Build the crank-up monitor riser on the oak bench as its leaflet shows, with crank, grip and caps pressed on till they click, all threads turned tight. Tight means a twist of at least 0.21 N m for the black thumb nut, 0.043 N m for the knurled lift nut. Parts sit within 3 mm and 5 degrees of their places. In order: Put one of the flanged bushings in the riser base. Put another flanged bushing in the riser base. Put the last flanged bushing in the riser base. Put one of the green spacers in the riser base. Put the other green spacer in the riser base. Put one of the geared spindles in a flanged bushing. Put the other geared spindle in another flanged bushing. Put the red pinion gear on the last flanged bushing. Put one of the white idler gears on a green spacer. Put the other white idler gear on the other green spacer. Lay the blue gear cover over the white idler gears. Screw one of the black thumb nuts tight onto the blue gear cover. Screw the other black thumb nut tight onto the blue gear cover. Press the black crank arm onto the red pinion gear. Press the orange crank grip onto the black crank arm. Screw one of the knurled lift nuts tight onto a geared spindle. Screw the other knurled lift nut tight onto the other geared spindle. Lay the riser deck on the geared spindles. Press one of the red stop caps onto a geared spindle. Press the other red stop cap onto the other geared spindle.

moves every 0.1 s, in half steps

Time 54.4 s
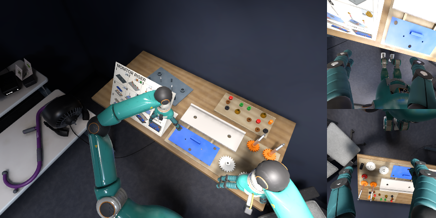C558 R557676272500600500409500542126t500425646i512574647m488574647e584656214 L492706358500600501591500458126t500575645i512426647m488426647e423672338

hold
R500498500 L500496500
R499490498e496486493 L500486500e502504509
R499476496503500500500e494472490 L500472497e504500515
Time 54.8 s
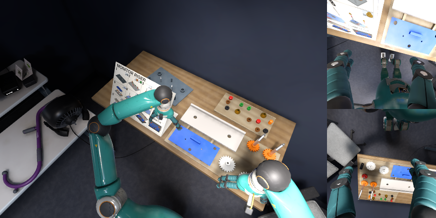C558 R557674272500600501409500542126t500425646i512574647m488574647e583655214 L492704357500600501591500458126t500575645i512426647m488426647e424672339

R496460493504500499500e493462485 L499462498e505488512
R494446487506500498500e490456485 L499452498502500499500e508480506
R492436481506500498500e486452483 L500444500e510474505
R490436479506500498500e486454480 L500448500e510470502
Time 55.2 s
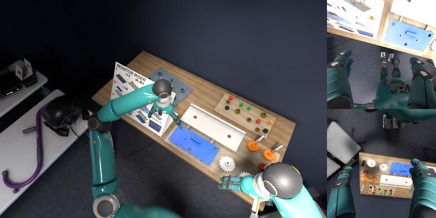C558 R555662269502600505409499542126t500425646i512574647m488574647e581646210 L492693357501600501591499458126t500575645i512426647m488426647e425668340

R495446488e490456488 L499454498501500502500e507466499
R504464507497500500500e498460507 L499460498e503466497
R511474522494500502500e504462523 L500460500e503466497
R508474519494500502500e504462517 L501460502e503466497
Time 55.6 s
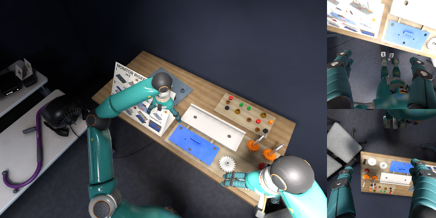C558 R556654270502600504409500542126t500425646i512574647m488574647e580637211 L492685357501600502591500458126t500575645i512426647m488426647e427661340

R504464507e500458506 L500458500e503464495
R500458500e497456500 L497456497502500499500e502462493
R499456498e496456498 L499456496e501460492
R500460500e496456495 L500460500e502460490
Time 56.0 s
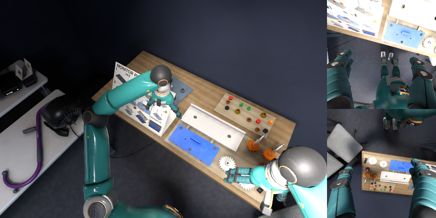C558 R556645271501600502409500542126t500425646i512574647m488574647e580627212 L492674356501600503591500458126t500575645i512426647m488426647e427652338

R500458500e496454495 L500458500e504458489
R500460500e498454494 L500460500e502458487
R500460500e499456496 L500460500e504458483
R501466502e503460500 L501466502e504462483
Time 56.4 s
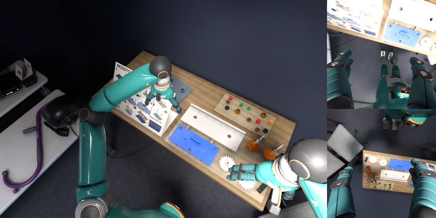C558 R556636271501600502409500542126t500425646i512574647m488574647e579618211 L492665356501600502591500458126t500575645i512426647m488426647e428643335

R502474506498500501500e504464502 L503478503498500501500e506466482
R504488507e505476503 L502492506e507480486
R505502509498500501500e505492506 L502506506498500501500
R505506506498500501500e505504509 L501512504
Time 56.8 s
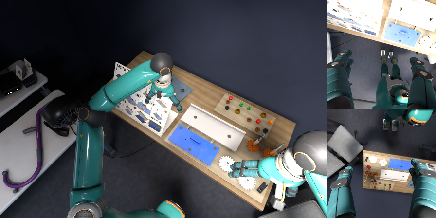C558 R557635272500600500409500542126t500425646i512574647m488574647e580612211 L492665357500600501591500458126t500575645i512426647m488426647e429639332

L500500503500500500500
R497494497
hold
L500496497500500500500 E500512
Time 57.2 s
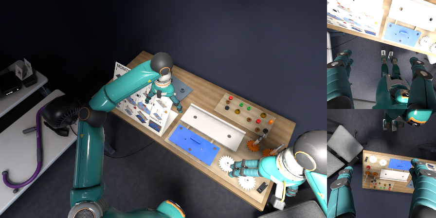C558 R557634272500600501409500542126t500425646i512574647m488574647e580613212 L492664358500600501591500458126t500575645i512426647m488426647e429639333

hold
hold
L499498498
L499498498
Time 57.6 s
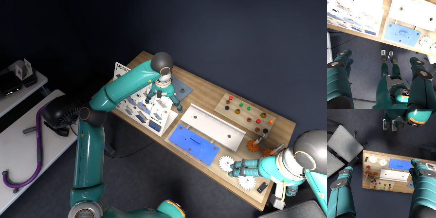C558 R557634272500600501409500542126t500425646i512574647m488574647e580613212 L492664358500600501591500458126t500575645i512426647m488426647e430639333

hold
Rt500504500i500496500m500496500 L497498500
Rt500512500i500488500m500488500 L482488497
L461478491e464482491
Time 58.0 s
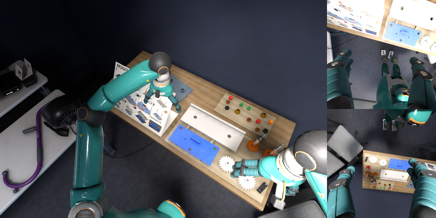C558 R557634272500600501409500542116t500433646i512566647m488566647e580613212 L490663357500600501591500458126t500575645i512426647m488426647e428639333

Rt500510499i500490499m500490499 L436474486e434468480
Rt500507499i500490499m500490499 L414478481e409462470
Rt500506500i500489500m500489500 L402486480e401464463
Rt500506500i500488500m500488500e497498497 L400488477e402468455
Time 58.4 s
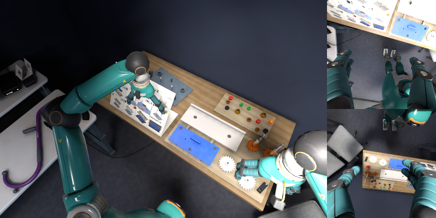C558 R557634272500600501409500542094t500442645i512553646m488553646e580613212 L471659353500600501591500458126t500575645i512426647m488426647e411632327

Rt500506500i500487500m500487500 L398496479497500500500e403482453
Rt500507500i500488500m500488500 L398496479e410498458
Rt500508500i500488500m500488500 L395498478e412514461
Rt500509500i500488500m500488500 L395502478e419522463
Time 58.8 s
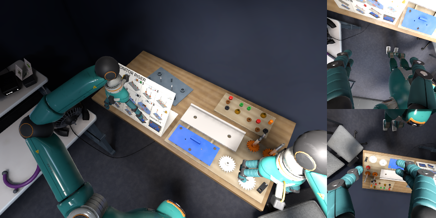C558 R557634272500600501409500542074t500449646i512540647m488540647e580613212 L452659349501600501591500458126t500575645i512426647m488426647e390631318

Rt500509500i500488500m500488500 L398502479
Rt500509500i500495500m500495500 L398504479
Rt500509500i500495500m500495500 L402510480498500501500e433526452
Rt500512500 L408514481e441516445
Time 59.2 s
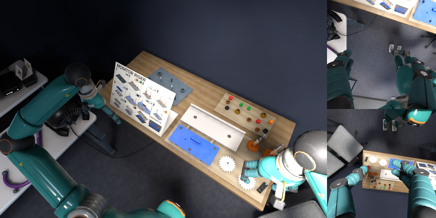C558 R557634272500600501409500542052t500461646i512530647m488530647e580613211 L427660345501600500591500458126t500575645i512426647m488426647e374637308

Rt500504500i500499500m500499500 L429520484e453520456
Rt500510498i500491498m500491498 L453522487e467522473
Rt500503500i500499500m500499500 L475516495498500501500e484514487
Rt500509499i500494499m500494499
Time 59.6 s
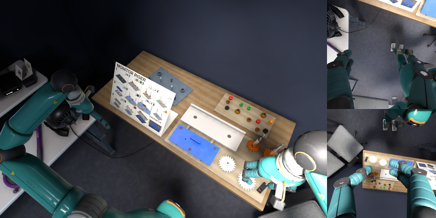C558 R557634272500600501409500542039t500470645i512526646m488526646e580612211 L418664343500600500591500458126t500575645i512426647m488426647e366641301

Rt500518495i500488497m500488497 L501500502
Rt500500501i500502501m500502501
hold
Ri500509502m500509502
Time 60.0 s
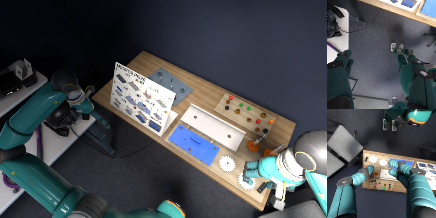C558 R557634272500600501409500542035t500473645i512525647m488525647e580613212 L418664343500600500591500458126t500575645i512426647m488426647e367641301

hold
Rt500499500
R504500499
R510498497502500499500
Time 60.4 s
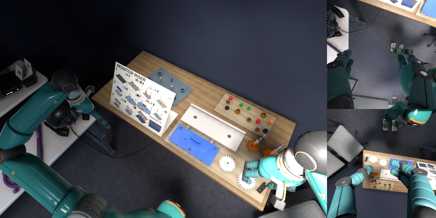C558 R557634272500600501409500542040t500471646i512528647m488528647e580613211 L418664343500600500591500458126t500575645i512426647m488426647e367641301

R516498494503498497500
R519496492503496497500e501498483
R524496491505496496500e499496477
R528496490506498495500e501498473
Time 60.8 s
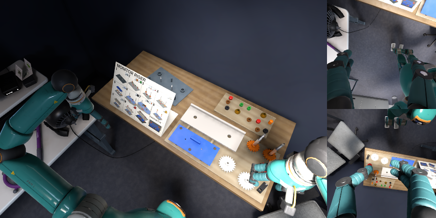C558 R562633270503600504408501540040t500471646i512528647m488528647e580613208 L418664343500600500591500458126t500575645i512426647m488426647e367641301

R534496487505496496500e504502473
R540494485506494495500e503502469
R544496481506494495500e504504465
R549498477506494495500e506506461
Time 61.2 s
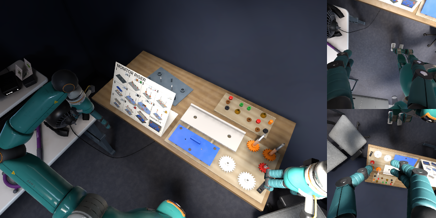C558 R571632267506599508407502536040t500471646i512528647m488528647e581613201 L418664343500600500591500458126t500575645i512426647m488426647e367641301

R553498476506492495500e508508459
R556500474506492495500e509510458
R556504474506490495500e509514458
R559508471506488495500e511518457
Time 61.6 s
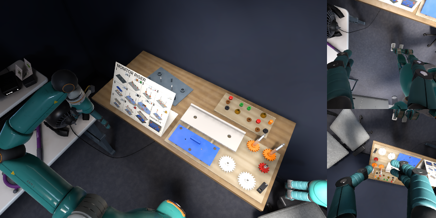C558 R583633261508599514405504530040t500471646i512528647m488528647e583615192 L418664343500600500591500458126t500575645i512426647m488426647e367641301

R562514468506486498500e514522457
R562516468506484498500e515524459
R561522470505482496500e517528462
R561528473503480497500e520532465
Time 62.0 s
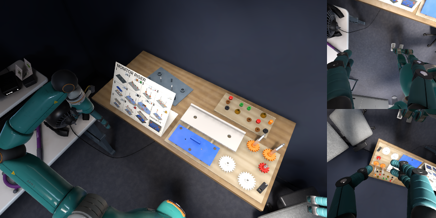C558 R596637255507598519402504517040t500471646i512528647m488528647e587621183 L418664343500600500591500458126t500575645i512426647m488426647e367641301

R557534475503478500500e521532469
R554540478503476500500e522534473
R551544483502474499500e523538478
R548550488502470499500e526538484
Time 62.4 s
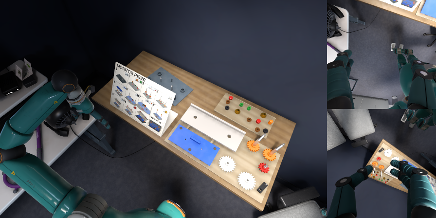C558 R608647251503598522400504498040t500471646i512528647m488528647e592629177 L418664343500600500591500458126t500575645i512426647m488426647e367641301

R540552495500468500500e525538489
R534556500500466500500e526538494
R529562507500462500500e527538501
R524558513499460498500e525536505
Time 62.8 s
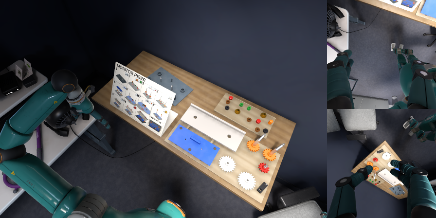C558 R614659251497597522404503471040t500471646i512528647m488528647e598638176 L418664343500600500591500458126t500575645i512426647m488426647e367641301

R515560518499458498500e526534512
R509558524499458498500e526532515
R503556526497456497500e524528519
R500554528496456495500e522524523
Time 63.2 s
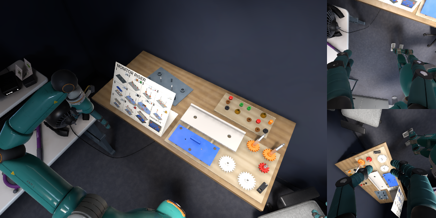C558 R616671256491598518419504442040t500471646i512528647m488528647e603644179 L418664343500600500591500458126t500575645i512426647m488426647e366641301

R496550532498454494500e520520527
R490544532499454496500
R489542530498456494500
R486538530496458493500
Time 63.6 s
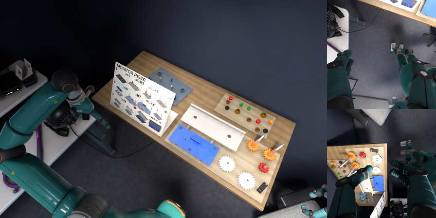C558 R614681263490599513443505418040t500471646i512528647m488528647e607648185 L418664343500600500591500458126t500575645i512426647m488426647e367641301

R485534529496458493500e510506531
R484530527498460494500e506498526
R484526527496458493500e505494527
R485526523496462493500e505494527
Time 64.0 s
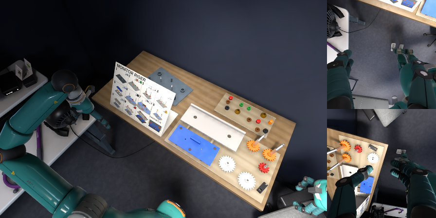C558 R611687269492599507470505405040t500471646i512528647m488528647e609648191 L418664343500600500591500458126t500575645i512426647m488426647e367641301

R487522519496466493500e502494521
R489518515496470493500e501492520
R488514513496472493500e501494520
R489510512498476494500e501494517
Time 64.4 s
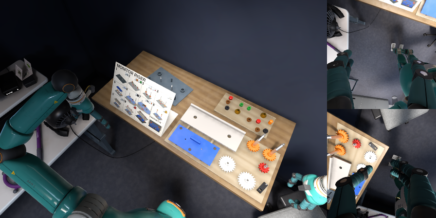C558 R609690272496600504490503401040t500471646i512528647m488528647e610647196 L418664343500600500591500458126t500575645i512426647m488426647e367641301

R492510509496478495500e499490517
R494508508496482495500
R495508507497484497500
R497504505499488496500
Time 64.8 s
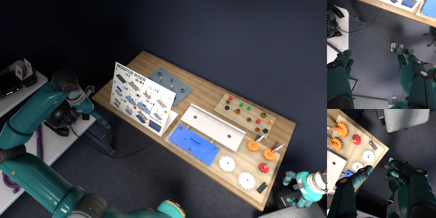C558 R607692274499600500506501400040t500471646i512528647m488528647e610646199 L418664343500600500591500458126t500575645i512426647m488426647e367641301

R497502503500492497500
R498502501499496498500
hold
R500500500500500500500
